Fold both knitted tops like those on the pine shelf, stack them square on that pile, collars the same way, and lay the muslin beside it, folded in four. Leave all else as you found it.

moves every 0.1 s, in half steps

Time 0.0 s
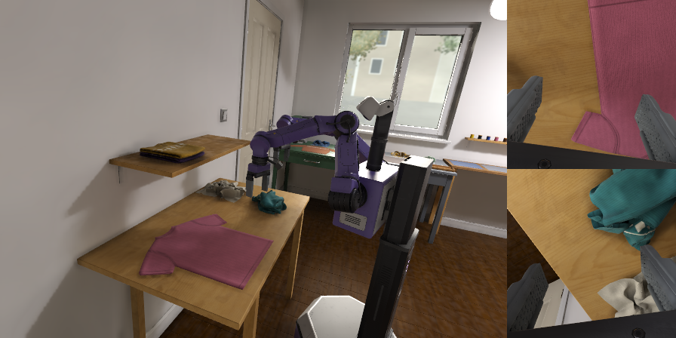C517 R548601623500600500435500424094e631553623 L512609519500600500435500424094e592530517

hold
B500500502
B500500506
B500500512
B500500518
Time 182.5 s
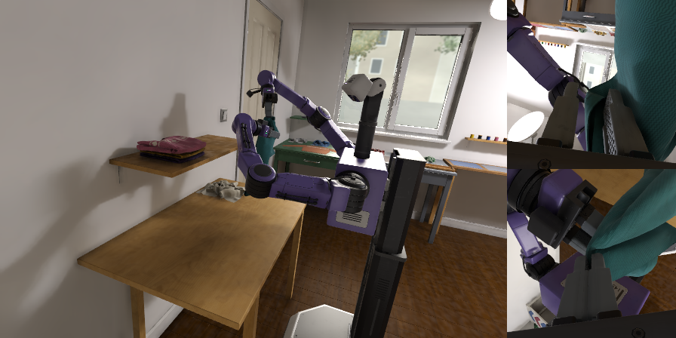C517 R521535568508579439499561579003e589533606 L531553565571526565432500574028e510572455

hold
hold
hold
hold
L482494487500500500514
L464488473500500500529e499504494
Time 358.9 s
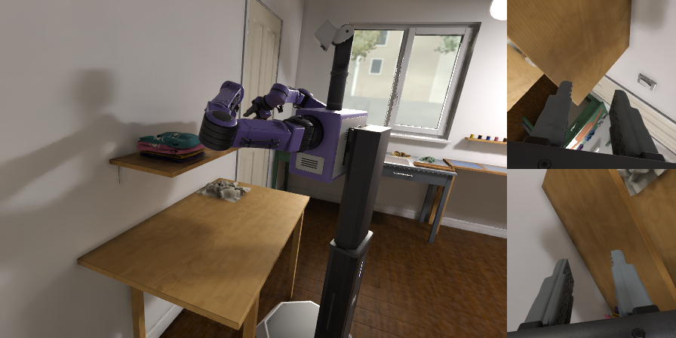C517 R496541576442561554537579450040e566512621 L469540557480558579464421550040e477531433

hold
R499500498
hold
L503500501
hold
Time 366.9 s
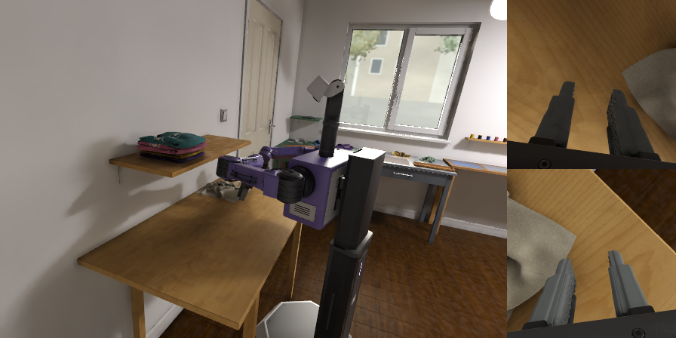C517 R516649659482595525585502552034e610588643 L493649595470595496474496597035e480582518

R474504533511496499500 L456504529487502509500
R482502522 L471502519492502506500
L486502507
Le499508503
L500500500
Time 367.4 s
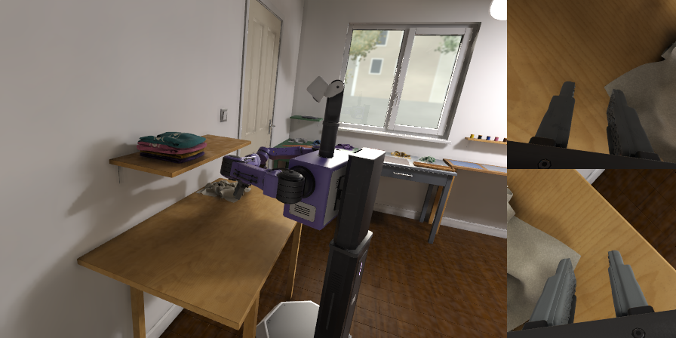C517 R513649663482594529585500553034e607588643 L488649598467594491475500597035e484583523

hold
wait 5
R499500498 L499500498
hold
R499500498500498500500
hold
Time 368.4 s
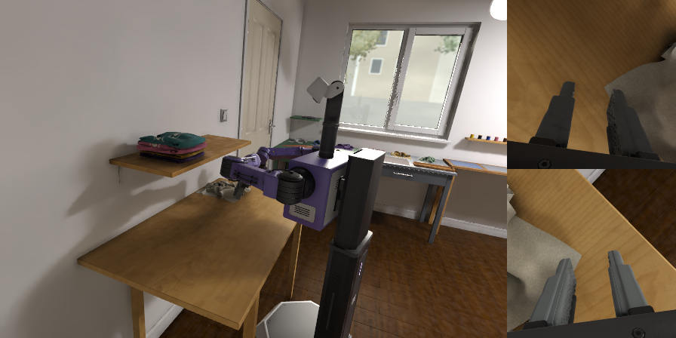C517 R513649663482594529584500554034e607589643 L488649598467594491475500597035e484584523

hold
hold
R473506496500496500497 L480508523500504500497
R446514491500492500495 L462516546500508500495
R437522491500490500500 L459522552500512500500
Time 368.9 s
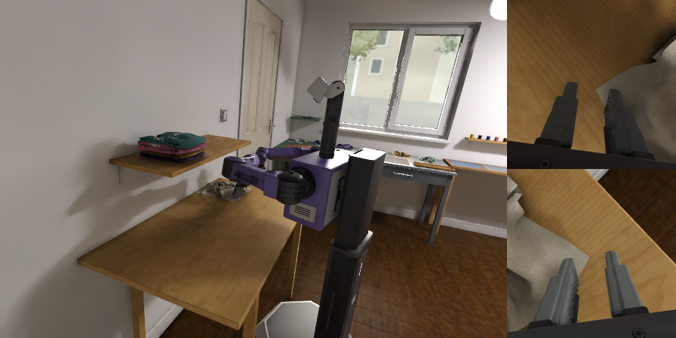C517 R509650662481594528583500556029e603589642 L485650601467594492477500597030e486585525

R450524494500490500500 L467524541500514500500
R474526497 L483526524e516526514
R489528496 L496528509e508526507
R499528498 L501528502
R500522500 L500524500
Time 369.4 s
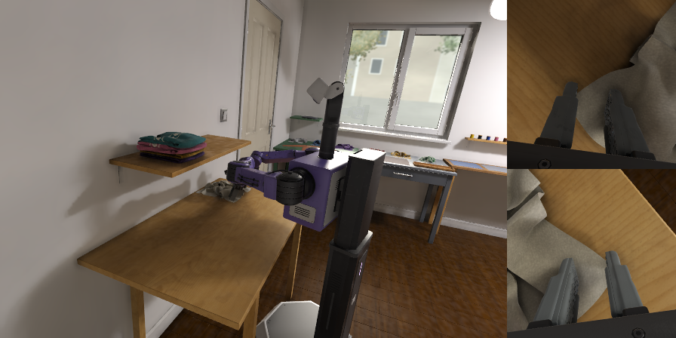C517 R503657661480594527580500560029e596593641 L481657607467594493483501599030e490591528

R500514500 L500514500
hold
L500506500
R500504500500500500497 L500506500500500500497
hold
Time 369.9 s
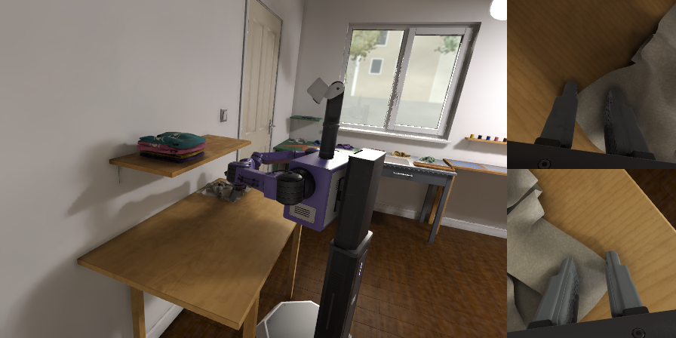C517 R503658661480594528580500559029e596593641 L481658607466594494483500599027e490591528

L499506503
hold
hold
L500506500
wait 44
R498504501499500498496 L500506500499500498496
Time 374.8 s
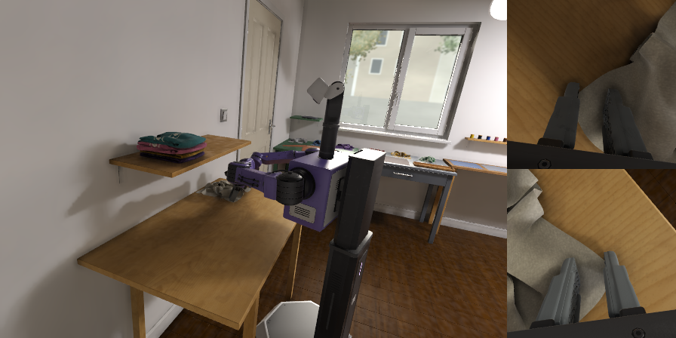C517 R503658661479594528580500559027e596593641 L481658607466594494483500599027e490591528

R497504499 L499506503
R496504497500500500496 L499506503499500498495
R496504497 L498506505
R496504496500500500497 L498506505500500500496
R494504496 L499506507
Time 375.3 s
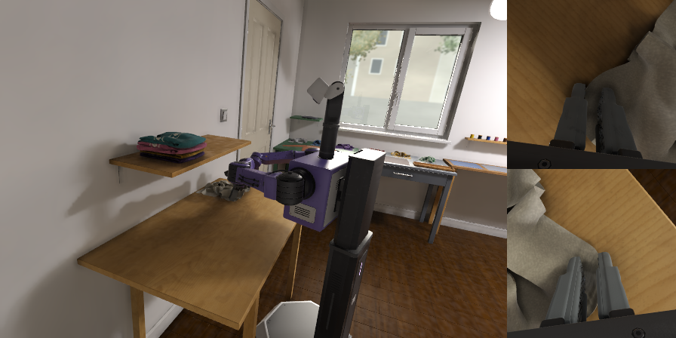C517 R502658661480594528580500560016e596593641 L481658608467594494483500599015e491591529

R493504495499500498496 L499506507500500500497
R494504496 L497506508
R494504496498500501497 L497506508500500500497
R494504496 L499506507
L498506505500500500497
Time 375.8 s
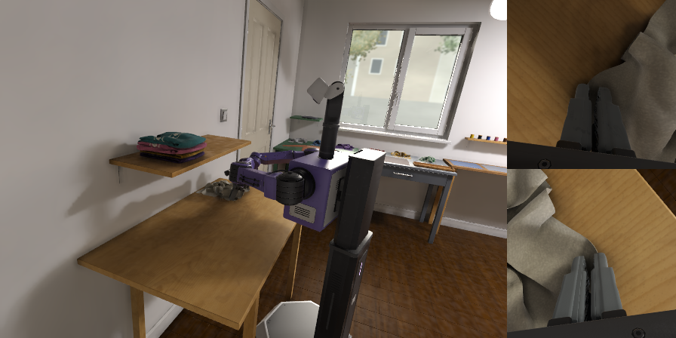C517 R501658660480594527580500560008e595593640 L480658609466594494483500599009e493591530

R496504497500500500497
L499506503500500500507
R497504499499500498507
R498504501499500498505
R498504501 L500506500499500498497
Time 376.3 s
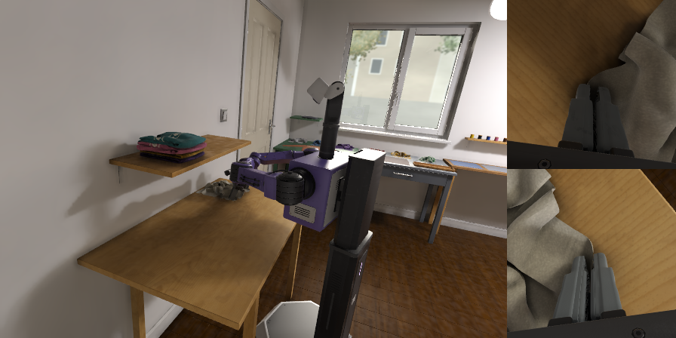C517 R500658659480594527580500560007e594593640 L480658610466594494483500599007e493591531

hold
L499506503
L499506503500500500507
hold
L500506500
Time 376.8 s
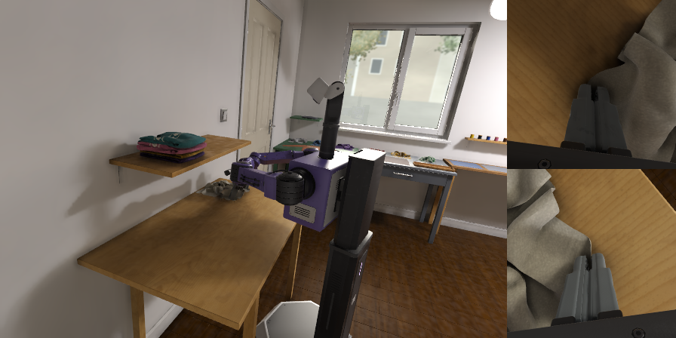C517 R500658659480594527580500560004e594593640 L480658610466594494484500599004e493591531

L500506500500500500490
hold
L500506500499500498507
hold
hold
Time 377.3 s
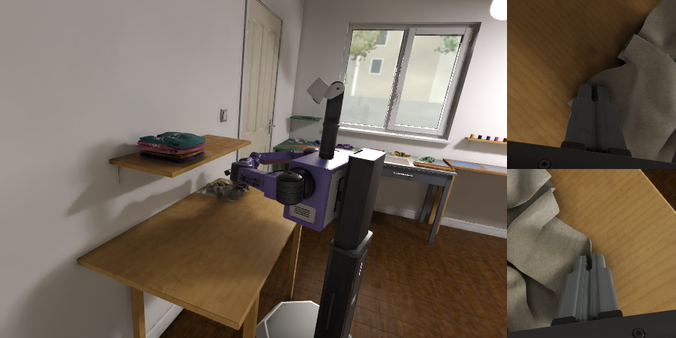C517 R500658659480594527580500560004e594593640 L480658610466594494484500599004e493591531

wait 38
R500504500500500500495 L500506500500500500495
hold
hold
hold
hold
hold
hold
hold
L501496497500498496510
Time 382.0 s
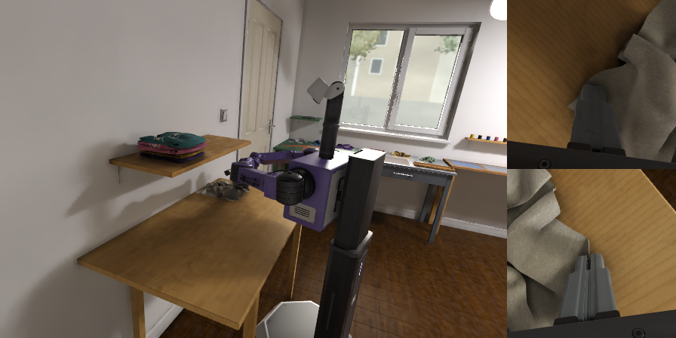C517 R500658659480594527580500560002e594593640 L480658610466594494484500599000e493591531

L503486496500498491515
L503480496502498486500
L504482498504498482510
L505488497504498480500
L509492500504496478511
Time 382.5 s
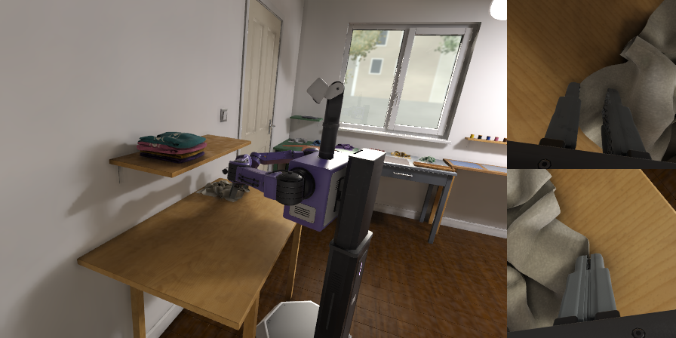C517 R500658659480594527580500560002e594593640 L481654609477597496482500598025e490590529

L509494500504496478500
L509498500503496479500e495514494
L507498501502498486500e497512495
L504500500
hold
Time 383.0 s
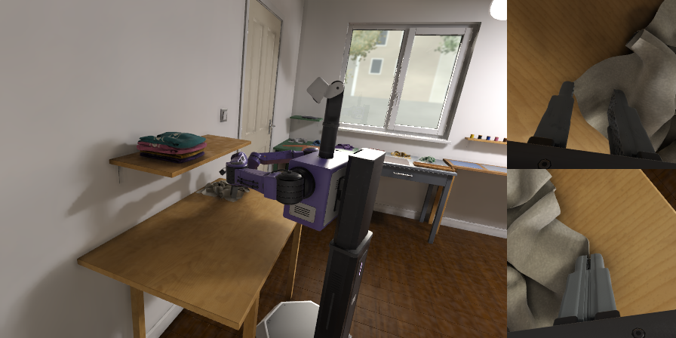C517 R500658659480594527580500560002e594593640 L483654609490599497480500598036e489591527

hold
hold
L496512502501500497500
L496522504502500495500
L496530504501500493500
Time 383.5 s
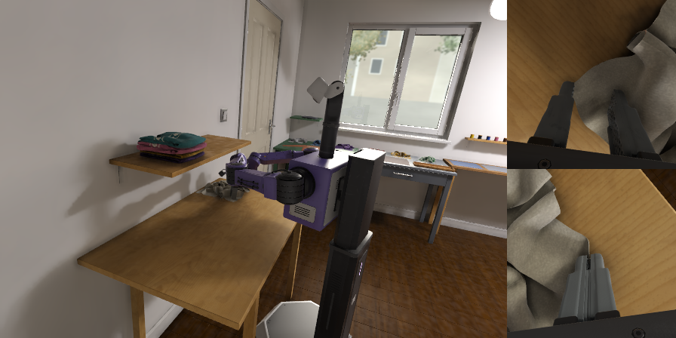C517 R500658659480594527580500560002e594593640 L483656610492600498480500598036e489592527

L496526506501500493497
L498522505501500493500
L499514507502500495497
L498508505502500495500
L496508506501500497496
